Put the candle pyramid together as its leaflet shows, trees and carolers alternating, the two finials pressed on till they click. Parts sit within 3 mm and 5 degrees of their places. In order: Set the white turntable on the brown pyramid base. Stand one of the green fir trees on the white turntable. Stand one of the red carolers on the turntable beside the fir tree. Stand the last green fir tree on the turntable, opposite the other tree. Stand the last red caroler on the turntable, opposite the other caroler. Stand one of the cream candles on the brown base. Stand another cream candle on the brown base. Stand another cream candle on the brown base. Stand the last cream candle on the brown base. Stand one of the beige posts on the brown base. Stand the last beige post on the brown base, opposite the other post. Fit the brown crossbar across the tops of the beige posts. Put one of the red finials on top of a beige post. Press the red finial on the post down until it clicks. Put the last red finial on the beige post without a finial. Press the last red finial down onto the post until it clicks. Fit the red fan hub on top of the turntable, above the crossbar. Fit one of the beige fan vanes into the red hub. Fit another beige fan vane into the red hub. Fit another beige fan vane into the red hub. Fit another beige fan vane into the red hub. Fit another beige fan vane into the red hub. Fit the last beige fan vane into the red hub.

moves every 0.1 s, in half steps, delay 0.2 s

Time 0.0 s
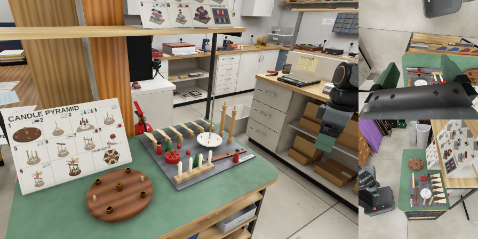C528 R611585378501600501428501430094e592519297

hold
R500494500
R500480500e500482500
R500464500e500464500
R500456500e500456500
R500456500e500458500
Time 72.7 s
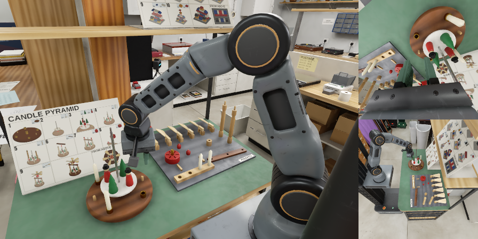C528 R476610387496599512403499475028e539512348

R608508577494500496500
R611510578494500496500
R610512576495498498500
R610516576495498498500
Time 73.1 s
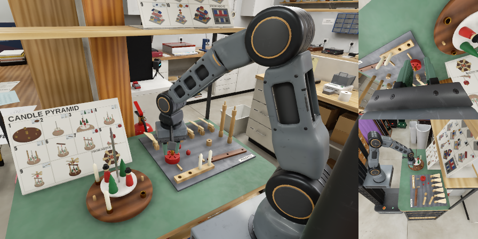C528 R500612403498600507403500475028e548510352

R607524575494498496500
R607534575494498496500
R595540565
R574542549499500498500
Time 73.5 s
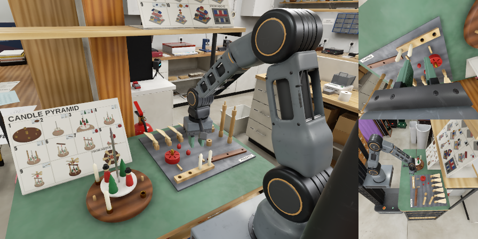C528 R524617419499600502404500473028e553512361

R548540531499500498500
R522536518
R507524506
R500510500
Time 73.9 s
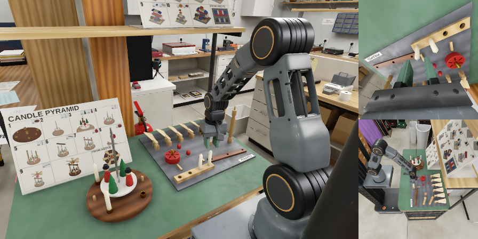C528 R535625427500600501404500473028e555516370

hold
hold
R500512500
R500526500
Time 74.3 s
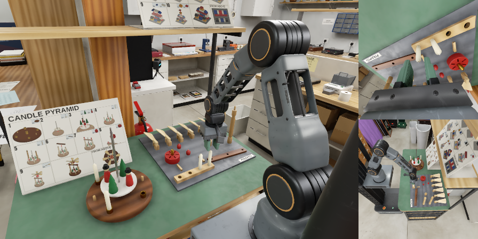C528 R535627427500600501404500473028e555516371

R498546501
R498558501
R498550501
R500532500
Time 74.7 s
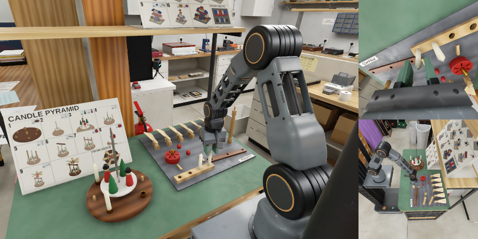C528 R535636427500600501404500473028e553520376

R500514500
R500504500
hold
hold
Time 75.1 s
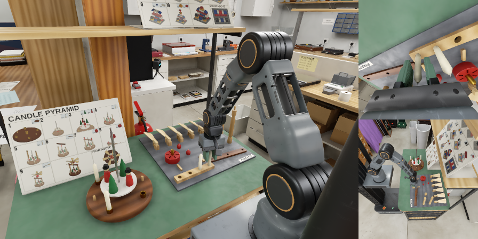C528 R535640427500600501404500473028e552523379

R500500500500500500481
hold
hold
hold
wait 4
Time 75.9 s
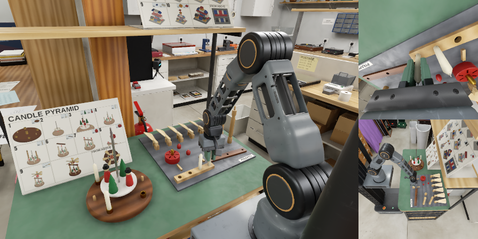C528 R535640427500600501404500473013e552523379

R500492500500500500495
R500480500
R501464497
R500450494
R491442476
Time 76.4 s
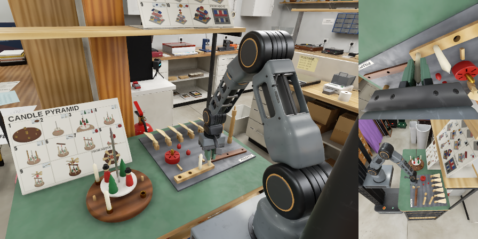C528 R535637427500600501404500473013e553520376

R480444448
R460456423
R437470412
R413482417498498501500
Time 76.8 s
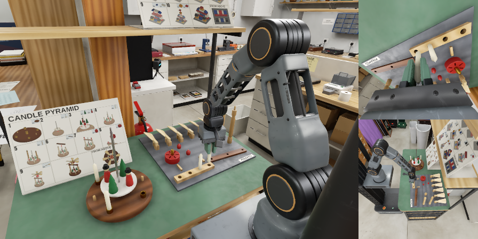C528 R532625419500600502404501473013e554513363

R397490432
R385496443498482501500
R379502451498454501500
R381506455499436503500
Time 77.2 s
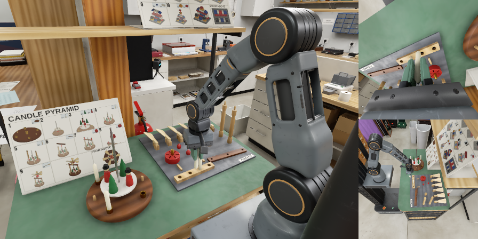C528 R512622402500600501404501471013e547511356

R380508453499428503500
R387510449500428500500
R395512443500432500500
R417516450499448503500
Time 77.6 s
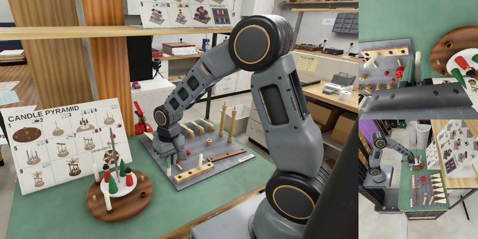C528 R483623390500600501433501425013e535516355

R446520465499470503500
R471522481
R488526492500496500500
R497522497
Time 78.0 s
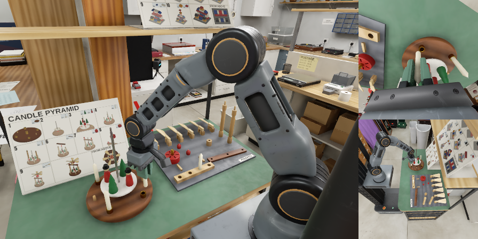C528 R471626382500600501454500411013e526520354

hold
hold
hold
R501502502
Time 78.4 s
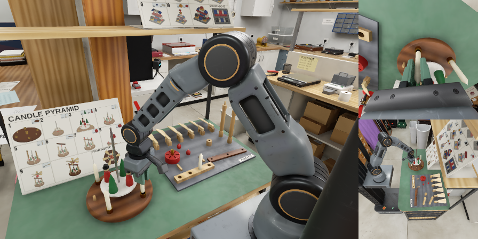C528 R470630382500600501455500411013e525521354

R501508502501502502500
R501510502
R500510500
R500512500
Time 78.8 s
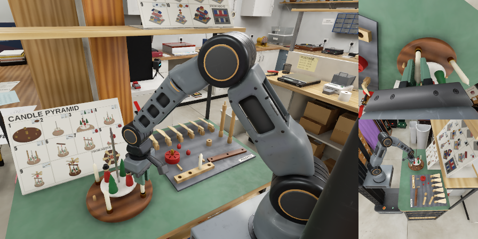C528 R470631382499600501454500411013e524522355

R500512500
R500510500
R500510500
R500512500
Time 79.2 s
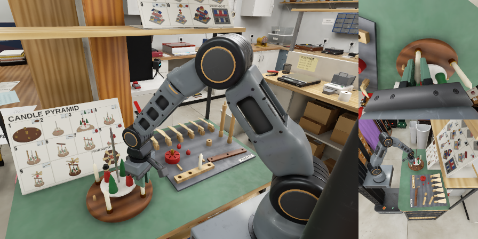C528 R470633382499600501454500411013e523523355

R501512502
R501508502
hold
R500502500
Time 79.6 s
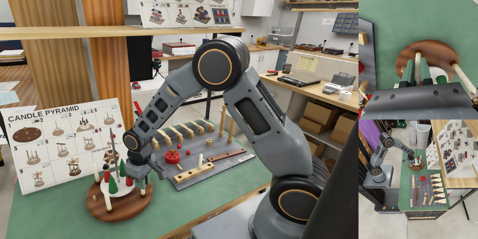C528 R470636382499600501455500411013e522524356

hold
hold
R500500500500500500515
hold
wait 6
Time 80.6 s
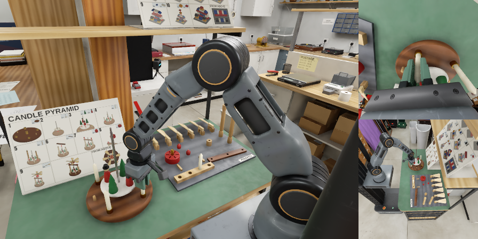C528 R470636382499600501454500411013e522524356

hold
hold
R500492500
R500478500
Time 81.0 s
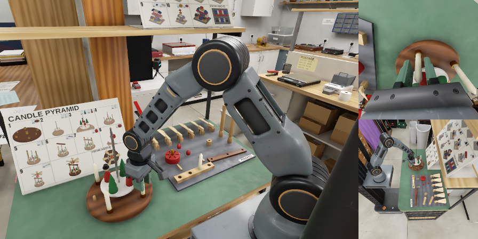C528 R470636382499600501454500411028e522524356

R500450500
R500420500
R508406504
R519412512
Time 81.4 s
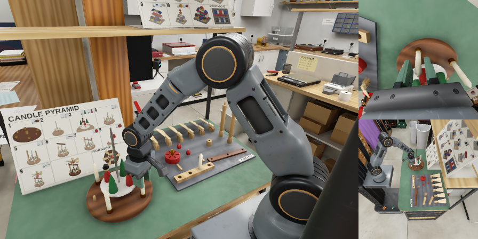C528 R470628382499600501454500411028e527519353

R538438526500508500500
R561472543500520500500
R583496561499534498500
R598504572499546498500
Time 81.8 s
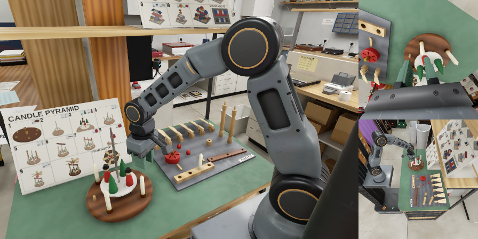C528 R476611386498600501450500413028e538513351

R607506580500554500500
R609506581500558500500
R609514579499558498500
R605528576499554498500
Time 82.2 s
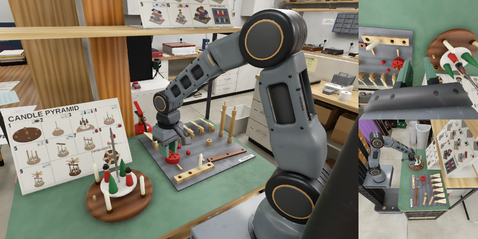C528 R498612402499600501423500436028e547511355

R596542569501546497500
R575552553501530497500
R549552535502516499500
R523542517
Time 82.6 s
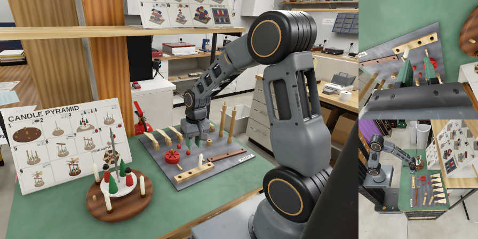C528 R520619417500600500405500468028e551513363

R506526504
R500512500
hold
hold
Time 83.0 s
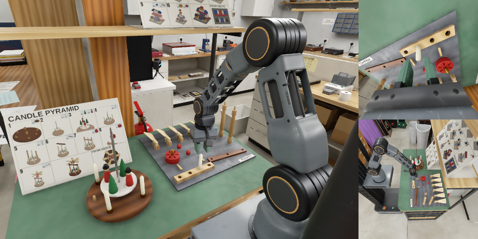C528 R525627420500600501404500472028e550516368

R500512500
R500526500
R500546500499502498500
R500558500
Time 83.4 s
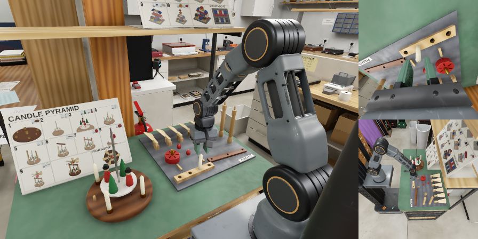C528 R525628420500600501404500472028e550517369

R500550500
R500532500
R500514500
hold
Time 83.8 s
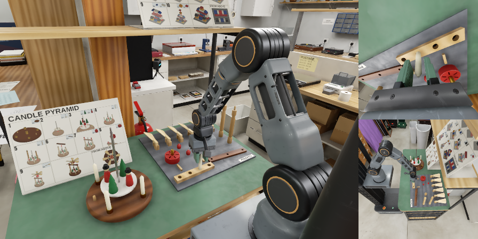C528 R524639421500600501404501473028e547522376

hold
hold
R500500500500500500481
hold
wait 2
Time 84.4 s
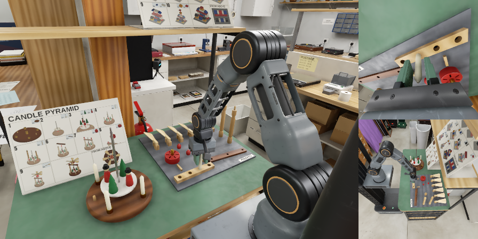C528 R524640421500600501404501473028e546522376

hold
hold
R500492500
R500478500500500500495
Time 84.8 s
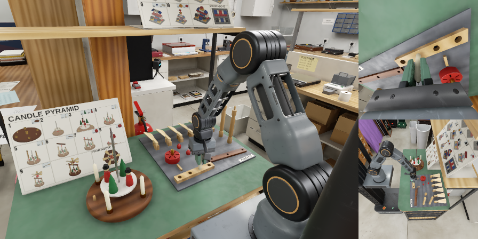C528 R524640421500600501404501473013e546522376

R497462499
R493446498
R468442495
R433448491
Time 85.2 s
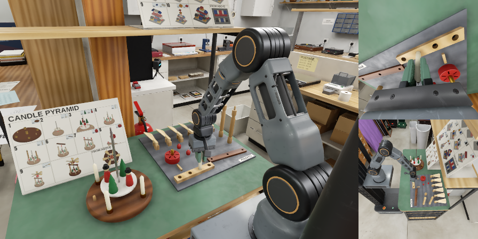C528 R524632420500600501404501473013e548518371

R402462490498496501500
R380476487498490501500
R371486487500484500500
R367492486501478502500
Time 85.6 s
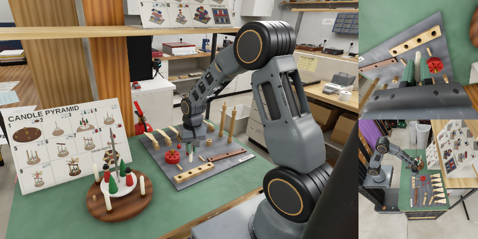C528 R507624419500600501404501471013e542518367

R367496488499476503500
R364500489499474503500
R367506488501476502500
R374512488501480502500
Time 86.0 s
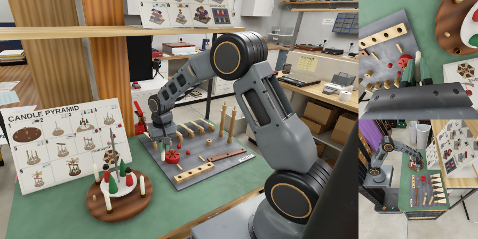C528 R474622415500600500411500454013e528526368

R395516488501488502500
R426522491
R457524495
R485528499
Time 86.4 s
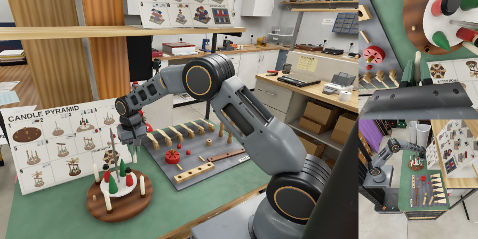C528 R453624413500600501416501445013e515539369

R499524503
hold
hold
hold
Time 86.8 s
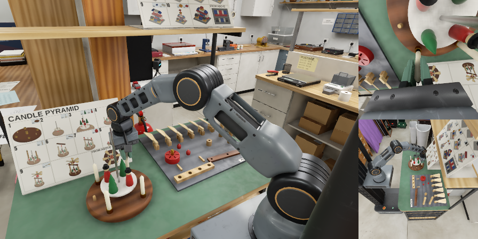C528 R450629413499600501416500445013e513542370

R500502500
R500506500
R499508498497498499500
R500510500
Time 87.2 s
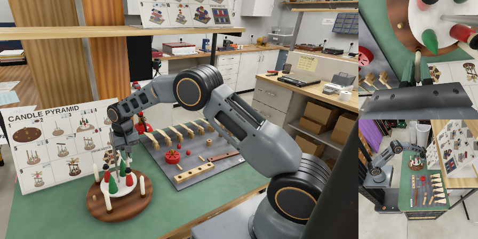C528 R450630413499600501416500446013e513542370

R500512500500500500500
R500510500
R500510500
R500512500
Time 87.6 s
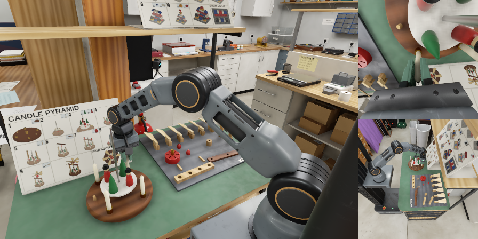C528 R450632413500600500416500445013e512543371

R500512500
R502510499
R500510500
R500506500
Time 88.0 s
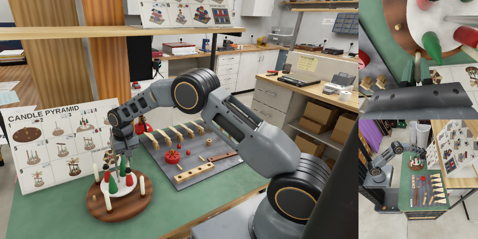C528 R450635413500600500416500445013e511544371

hold
hold
R500502500500500500523
hold
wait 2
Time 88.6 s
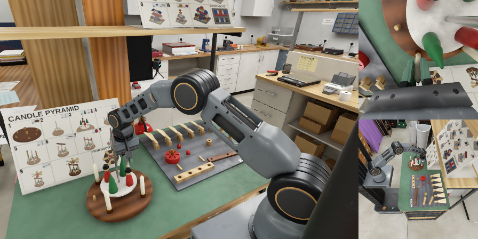C528 R450635413500600500416500445014e511545371

hold
hold
R500490500
R500476500
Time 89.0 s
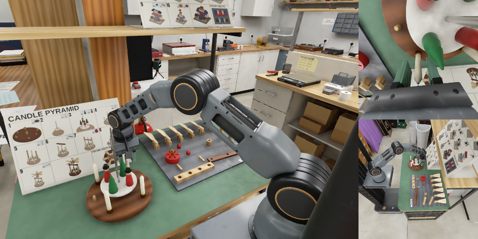C528 R450636413500600500416500445036e511545371

R500452500
R500424500
R506398504
R517384511
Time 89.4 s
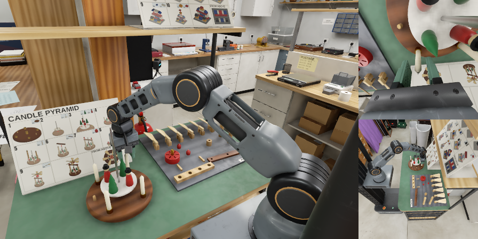C528 R450625413500600500416500445036e514540370

R537390525503504501500
R560410540505510502500
R581438555508516504500
R596462569510522505500
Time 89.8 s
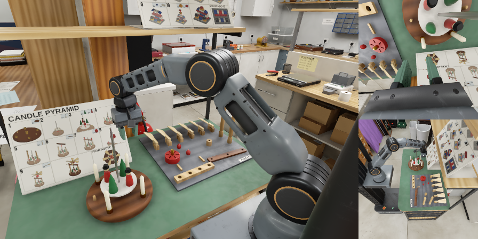C528 R460600419498600503414500449036e523529367

R604478576513524506500
R607486580513522506500
R606490582513522506500
R602492583514524503500
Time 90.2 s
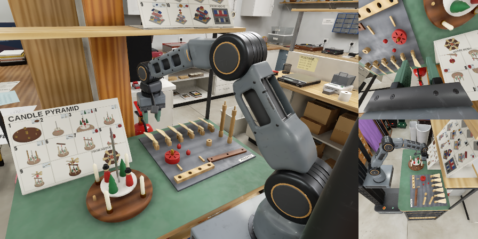C528 R480596434495599512407500463036e536521368

R602492583514524503500
R603492585516524503500
R605492587516522503500
R604494583515522501500
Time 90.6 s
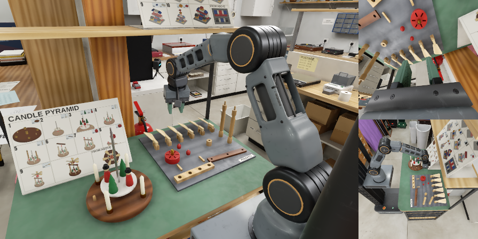C528 R503594452495597523402500480036e546519371

R606496582513522501500
R606496582511518500500
R606496582508512499500
R605498580
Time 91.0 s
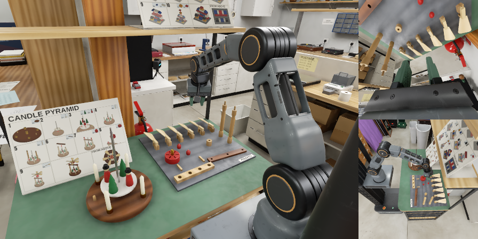C528 R529592472498594533400500497036e553521377

R604500578502502499500
R602502577
R589506565
R568512549
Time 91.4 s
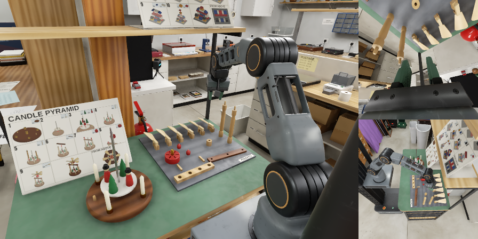C528 R549592487499594534400500499036e561529388

R542518531
R516522515
R503518503
hold
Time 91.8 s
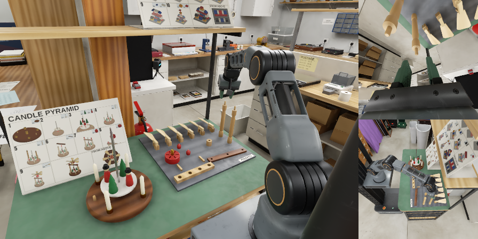C528 R560596495499594534400500498036e565536394

hold
hold
R498508501
R498520501
R497536499
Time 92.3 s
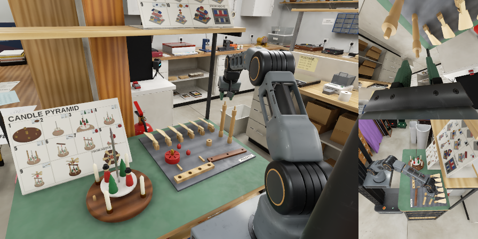C528 R560597495500594535400500499036e565536394

R497548499
R500554500
R500552500
R500540500
